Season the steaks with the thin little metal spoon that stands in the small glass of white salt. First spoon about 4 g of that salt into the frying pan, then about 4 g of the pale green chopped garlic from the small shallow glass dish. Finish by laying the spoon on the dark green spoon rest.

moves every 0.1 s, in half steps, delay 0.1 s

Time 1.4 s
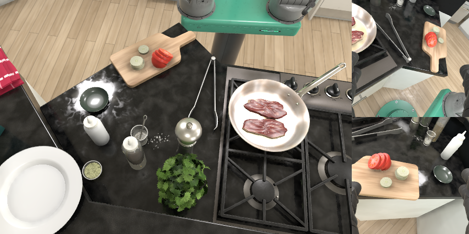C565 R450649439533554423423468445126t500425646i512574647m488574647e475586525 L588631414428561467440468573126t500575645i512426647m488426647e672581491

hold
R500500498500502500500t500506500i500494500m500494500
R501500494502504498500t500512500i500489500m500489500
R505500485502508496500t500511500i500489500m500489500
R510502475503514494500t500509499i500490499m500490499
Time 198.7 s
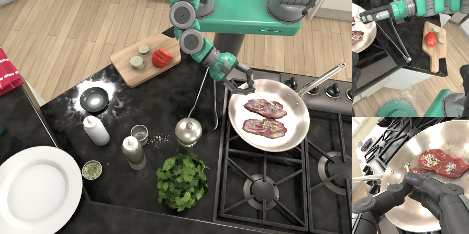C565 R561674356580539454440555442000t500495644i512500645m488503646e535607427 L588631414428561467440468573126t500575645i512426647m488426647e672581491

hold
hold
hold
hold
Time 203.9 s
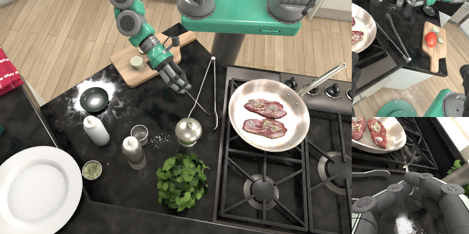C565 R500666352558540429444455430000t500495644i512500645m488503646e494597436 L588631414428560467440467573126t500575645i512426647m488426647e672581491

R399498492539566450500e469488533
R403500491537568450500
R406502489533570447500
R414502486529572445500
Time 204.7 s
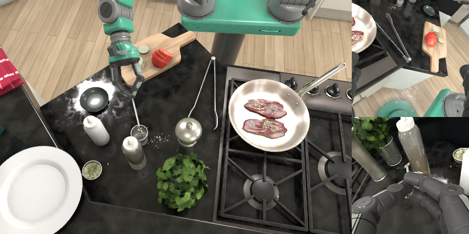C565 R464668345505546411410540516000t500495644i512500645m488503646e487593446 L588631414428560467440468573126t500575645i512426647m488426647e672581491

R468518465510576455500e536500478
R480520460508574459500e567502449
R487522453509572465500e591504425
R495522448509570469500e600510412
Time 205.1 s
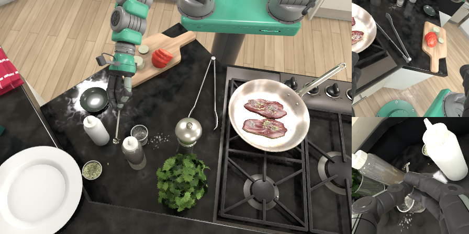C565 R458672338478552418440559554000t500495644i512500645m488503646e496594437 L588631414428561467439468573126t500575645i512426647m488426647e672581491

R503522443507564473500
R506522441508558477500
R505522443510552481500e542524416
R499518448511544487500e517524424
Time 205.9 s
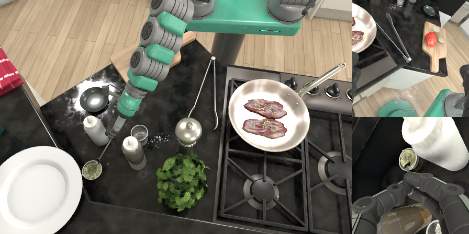C565 R454679319450569448497559581000t500495644i512500645m488503646e508602409 L588631414428561467439468573126t500575645i512426647m488426647e672581491

hold
R502502500
R502502500
hold
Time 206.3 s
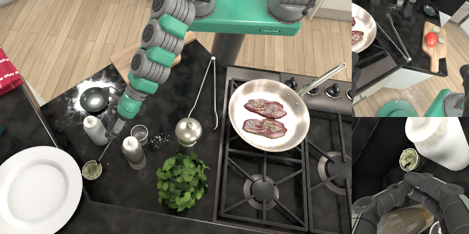C565 R455680319449569448496558581000t500495644i512500645m488503646e508602408 L588631414428561467440468573126t500575645i512426647m488426647e672581491

R502502500
R502502500
hold
hold
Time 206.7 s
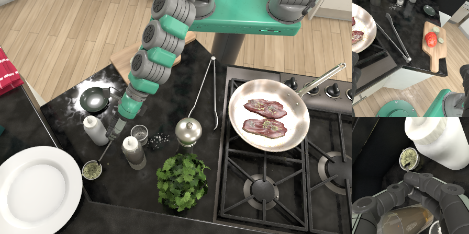C565 R455680319449569448496558581000t500495644i512500645m488503646e508602408 L588631414428561467440468573126t500575645i512426647m488426647e672581491

hold
hold
hold
hold
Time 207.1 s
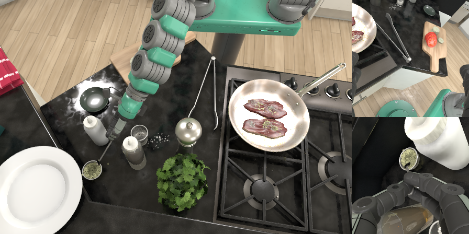C565 R455680319449569448496558581000t500495644i512500645m488503646e508602408 L588631414428561467440468573126t500575645i512426647m488426647e672581491

hold
hold
hold
hold
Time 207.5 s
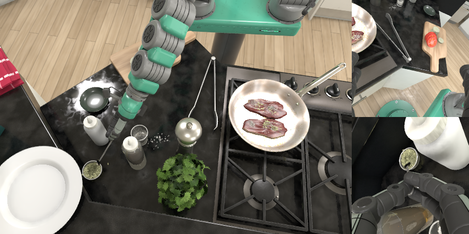C565 R455680319449569448496558581000t500495644i512500645m488503646e508602408 L588631414428561467440468573126t500575645i512426647m488426647e672581491

hold
hold
hold
hold
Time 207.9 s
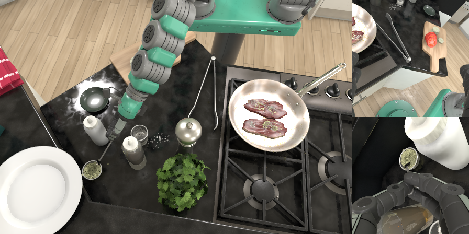C565 R455680319449569448496558581000t500495644i512500645m488503646e508602408 L588631414428561467440468573126t500575645i512426647m488426647e672581491

hold
hold
hold
hold
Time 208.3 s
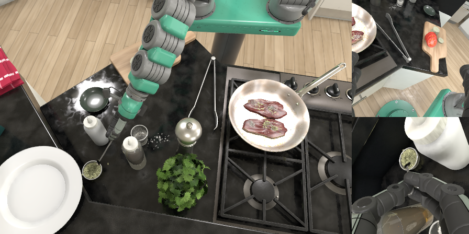C565 R455680319449569448496558581000t500495644i512500645m488503646e508602408 L588631414428561467440468573126t500575645i512426647m488426647e672581491

hold
hold
hold
hold
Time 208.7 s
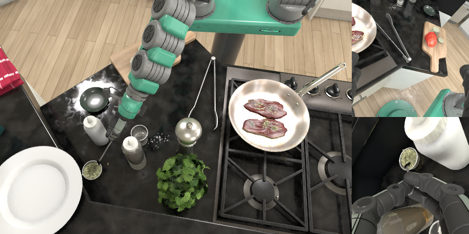C565 R455680319449569448496558581000t500495644i512500645m488503646e508602408 L588631414428561467440468573126t500575645i512426647m488426647e672581491

hold
hold
hold
hold
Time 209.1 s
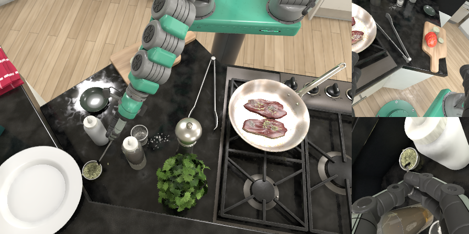C565 R455680319449569448496558581000t500495644i512500645m488503646e508602408 L588631414428561467440468573126t500575645i512426647m488426647e672581491

hold
hold
hold
hold
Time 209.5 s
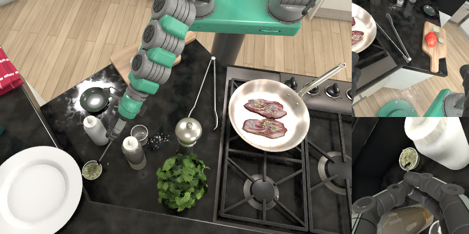C565 R455680319449569448496558581000t500495644i512500645m488503646e508602408 L588631414428561467440468573126t500575645i512426647m488426647e672581491

hold
hold
hold
hold
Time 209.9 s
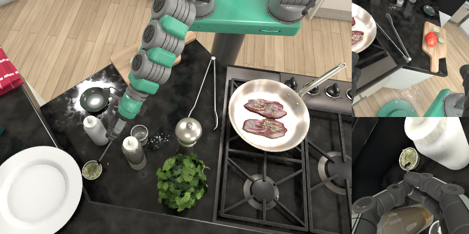C565 R455680319449569448496558581000t500495644i512500645m488503646e508602408 L588631414428561467440468573126t500575645i512426647m488426647e672581491

hold
hold
hold
hold
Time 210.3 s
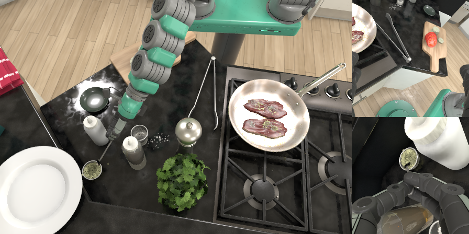C565 R455680319449569448496558581000t500495644i512500645m488503646e508602408 L588631414428561467440468573126t500575645i512426647m488426647e672581491

hold
hold
hold
hold
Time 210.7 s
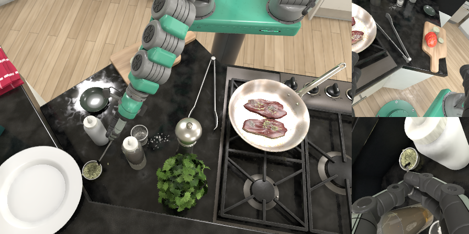C565 R455680319449569448496558581000t500495644i512500645m488503646e508602408 L588631414428561467440468573126t500575645i512426647m488426647e672581491

hold
hold
hold
hold
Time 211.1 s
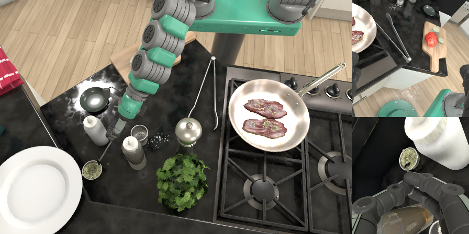C565 R455680319449569448496558581000t500495644i512500645m488503646e508602408 L588631414428561467440468573126t500575645i512426647m488426647e672581491

hold
hold
hold
hold
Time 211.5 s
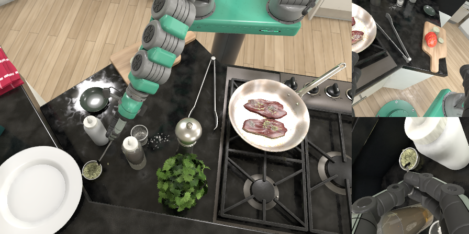C565 R455680319449569448496558581000t500495644i512500645m488503646e508602408 L588631414428561467440468573126t500575645i512426647m488426647e672581491

hold
hold
hold
hold
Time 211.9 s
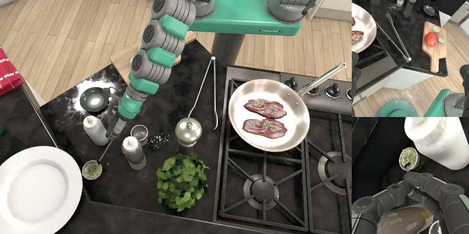C565 R455680319449569448496558581000t500495644i512500645m488503646e508602408 L588631414428561467440468573126t500575645i512426647m488426647e672581491

hold
hold
hold
Rm500488494
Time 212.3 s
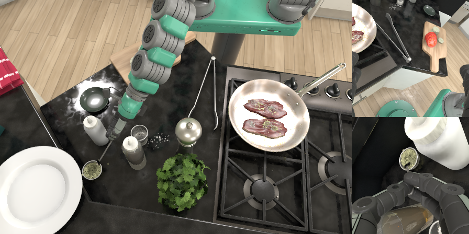C565 R455680319449569448496558581000t500495644i512500645m488503646e508602408 L588631414428561467440468573126t500575645i512426647m488426647e672581491

hold
R498504498500504498500
R497512494499512494500
R495518488501512494500
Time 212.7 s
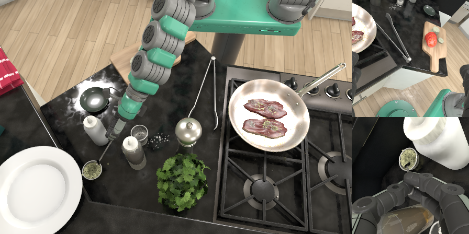C565 R454681319449570450501558581000t500495644i512500645m488503646e508603407 L588631414428561467440468573126t500575645i512426647m488426647e672581491

R490520485506504497500
R488520483506498503500
R487524487505496506500
R489524489501496506500
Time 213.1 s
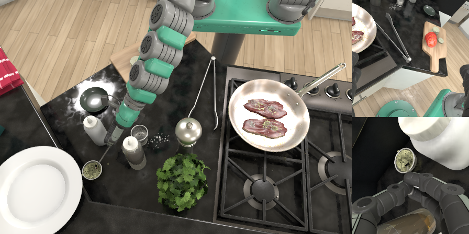C565 R452686315448571453500555583000t500495644i512500645m488503646e506607402 L588631414428561467440468573126t500575645i512426647m488426647e672581491

R491520493497496510500
R496518496495492515500
R502518498494490519500
R500516498494490519500
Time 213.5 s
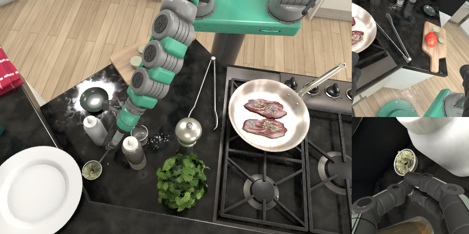C565 R451690314443563448489557581000t500495644i512500645m488503646e511612401 L588631414428561467439468573126t500575645i512426647m488426647e672581491

R500514498496490517500
R498512500495492515500
R500508500495494513500
R500502504497494510500
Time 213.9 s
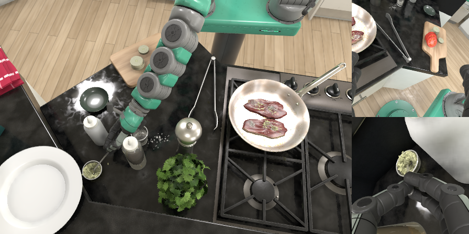C565 R451692314439555443479558579000t500495644i512500645m488503646e518619401 L588631414428561467440468573126t500575645i512426647m488426647e672581491

R505494506495496509500
R505490506495496507500
R505488508495498507500
R507484509497498506500
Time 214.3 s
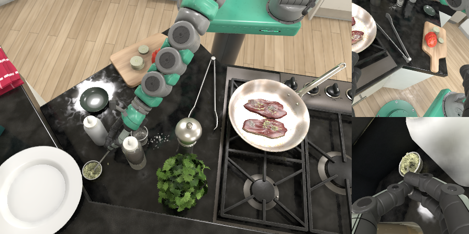C565 R452690316438550439474560576000t500495644i512500645m488503646e524622403 L588631414428561467440468573126t500575645i512426647m488426647e672581491

R511482513497498508500
R512480519497494510500
R517478527500486516500
R513480531503484514500
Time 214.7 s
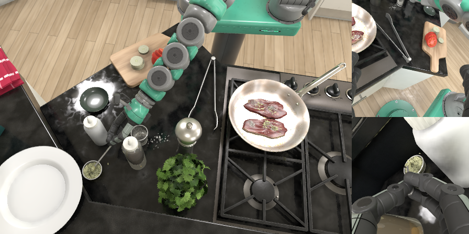C565 R454686320437544435465558573000t500495644i512500645m488503646e533626408 L588631414428561467440468573126t500575645i512426647m488426647e672581491

R510486525503486508500
R508492521502488504500
R506494520502488502500e512500517
R506486520500488502500e508490517
